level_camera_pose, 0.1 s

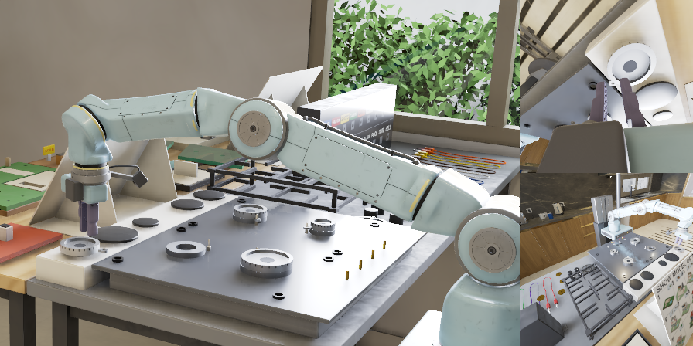R -283 478 1504, 1 100 1, -63 0 77, 18. Base. Camera 585, 1 23 97, 100 -5 0
R429620626501600501437500577018 B500500500

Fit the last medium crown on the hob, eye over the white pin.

R429622626
